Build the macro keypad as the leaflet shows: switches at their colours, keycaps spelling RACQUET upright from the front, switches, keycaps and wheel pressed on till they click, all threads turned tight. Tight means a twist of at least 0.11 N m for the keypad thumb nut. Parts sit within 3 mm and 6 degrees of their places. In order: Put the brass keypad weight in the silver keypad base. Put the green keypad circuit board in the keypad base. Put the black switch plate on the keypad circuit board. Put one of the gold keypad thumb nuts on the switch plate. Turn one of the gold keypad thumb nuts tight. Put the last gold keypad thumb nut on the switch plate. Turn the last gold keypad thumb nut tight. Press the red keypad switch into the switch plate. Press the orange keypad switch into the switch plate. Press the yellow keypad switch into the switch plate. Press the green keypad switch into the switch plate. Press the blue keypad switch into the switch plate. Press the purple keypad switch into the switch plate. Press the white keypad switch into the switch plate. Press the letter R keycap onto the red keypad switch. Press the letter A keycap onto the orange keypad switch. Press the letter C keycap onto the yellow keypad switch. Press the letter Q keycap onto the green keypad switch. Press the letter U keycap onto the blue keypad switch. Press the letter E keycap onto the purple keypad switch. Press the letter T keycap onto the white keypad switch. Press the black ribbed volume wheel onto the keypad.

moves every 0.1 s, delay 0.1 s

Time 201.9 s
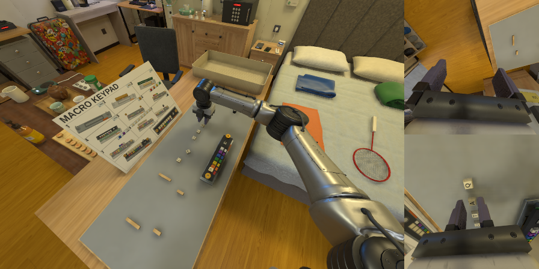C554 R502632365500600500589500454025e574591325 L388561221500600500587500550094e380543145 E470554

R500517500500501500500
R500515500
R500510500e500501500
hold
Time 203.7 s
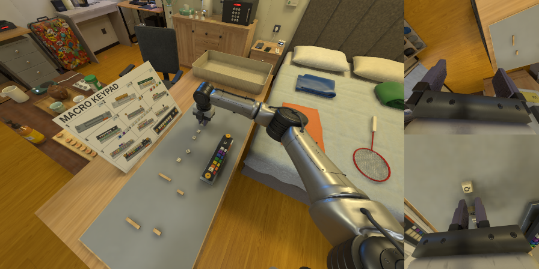C554 R502631364500600500588500453017e575589325 L388561221500600500587500550094e380543145 E470554

R507479462
R509494450e525500496
R510501445
R509502445
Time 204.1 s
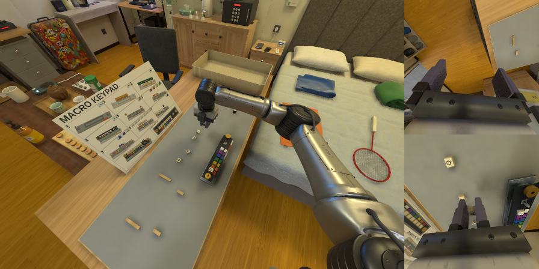C554 R506624346500600501588501453017e585588324 L388561221500600500587500550094e380543145 E470554

R509501445
R510501445
R509502445
R509502447
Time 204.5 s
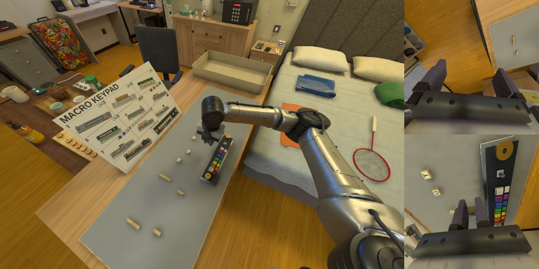C554 R510624322500600501588501453017e591591322 L388561221500600500587500550094e380543145 E470554

R507501455e503502499
R506500467
R503500482
R501501492
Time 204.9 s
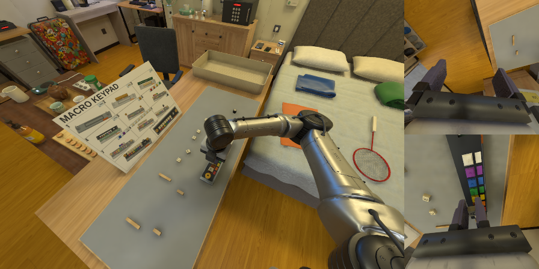C554 R513624305500600501588500453017e592592321 L388561221500600500587500550094e380543145 E470554

hold
hold
hold
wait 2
R500506500
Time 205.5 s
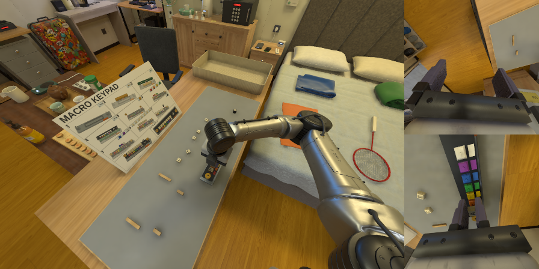C554 R513624304500600500588500453017e591592321 L388561221500600500587500550094e380543145 E470554

R500512500
R500511500
R500507501
R500504501500499500500
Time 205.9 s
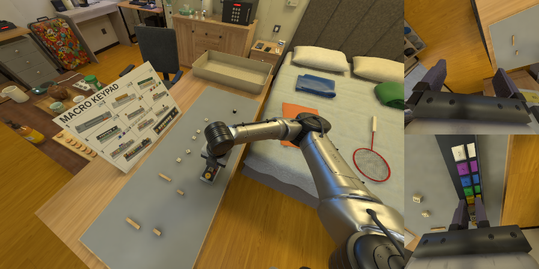C554 R513628304500600500588500453017e592594321 L388561221500600500587500550094e380543145 E470554

hold
hold
R500505500
R500508500
hold
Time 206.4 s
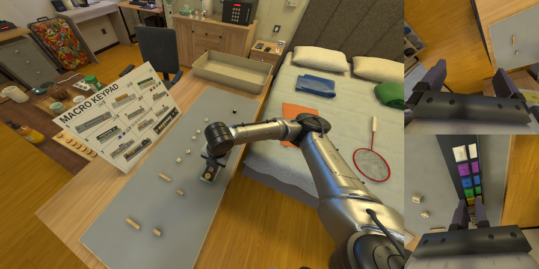C554 R513629304500600499589500454017e592594320 L388561221500600500587500550094e380543145 E470554

R500507500
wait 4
R500504500
R500501500501501499510
R500500500501501500509
R500500500500500500500
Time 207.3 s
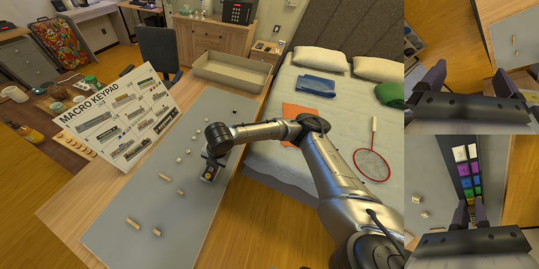C554 R513629304500600500588500453017e592594321 L388561221500600500587500550094e380543145 E470554

hold
hold
hold
hold
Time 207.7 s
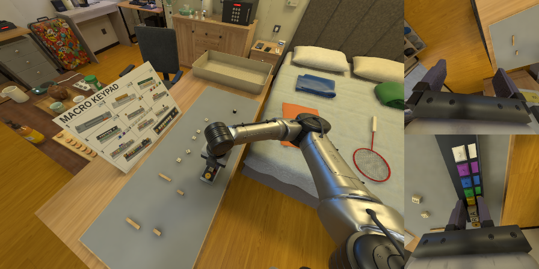C554 R513629304500600500588500453026e592594321 L388561221500600500587500550094e380543145 E470554

hold
R497488501
R491478502
R475483508500499500500
R458493512e459494510
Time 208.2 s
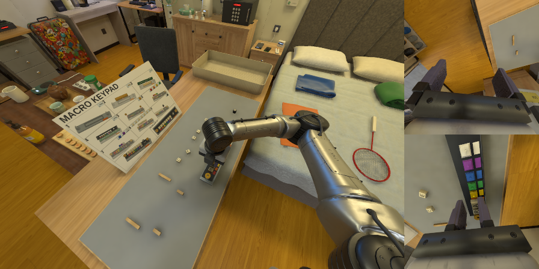C554 R507623306500600500589500454026e586592323 L388561221500600500587500550094e380543145 E470554

R449500514500499500500e453488510
R447503515501498500500e453489507
R449506515
R453510514500499501500
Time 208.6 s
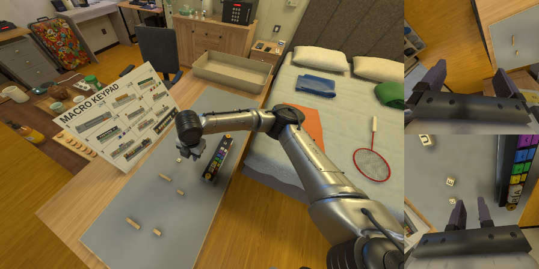C554 R485624312501600500589499455026e564589325 L388561221500600500587500550094e380543145 E470554

R468518509500499501500
R485523504
R496517501
R500507501
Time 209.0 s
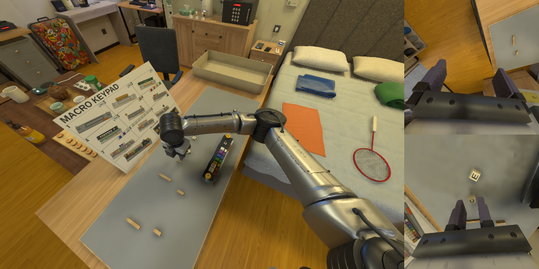C554 R476631315500600500590500456026e557592324 L388561221500600500587500550094e380543145 E470554

R500502501
R500501500500499500500
hold
R500500500500500500500
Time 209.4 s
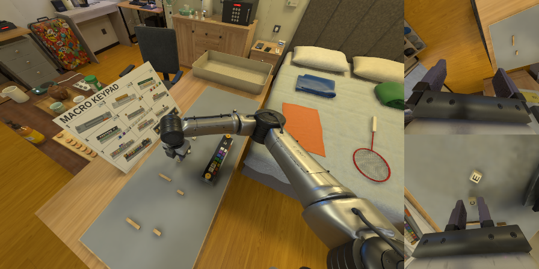C554 R476632315500600500590500457026e557593324 L388561221500600500587500550094e380543145 E470554

hold
hold
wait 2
R500507500500502500500
R500515501500505500500
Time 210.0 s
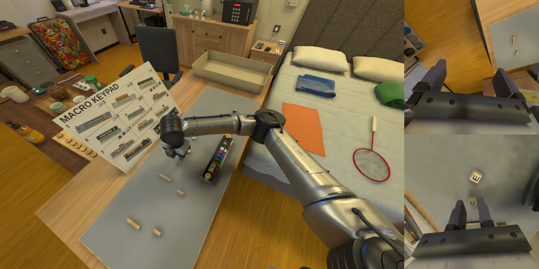C554 R476632315500600500590500456026e557593324 L388561221500600500587500550094e380543145 E470554

R500517501
R500515500
R500510500
R500504500
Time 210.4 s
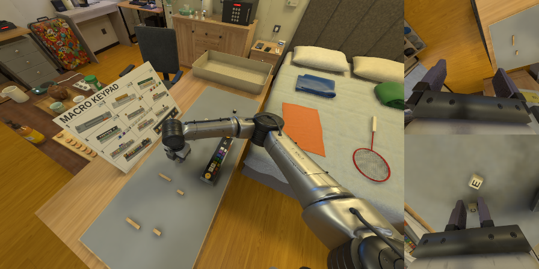C554 R476639315500600500588500453026e557597323 L388561221500600500587500550094e380543145 E470554

R500501500
R500500500500500500474
hold
hold
hold
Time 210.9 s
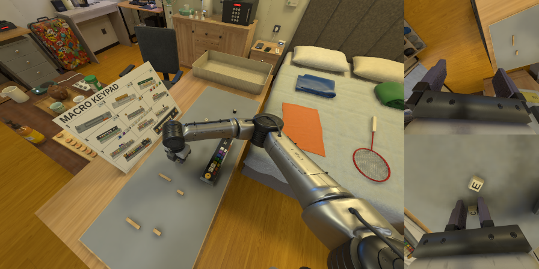C554 R476639315500600500588500453026e557597323 L388561221500600500587500550094e380543145 E470554

hold
hold
hold
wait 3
R500490500
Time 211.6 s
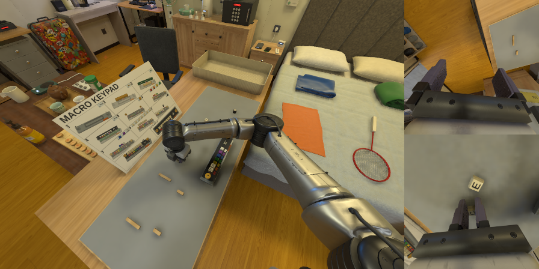C554 R476639315500600500588500453016e557597323 L388561221500600500587500550094e380543145 E470554

R501478500
R505467499e503482505
R511464498e510479506
R526475496
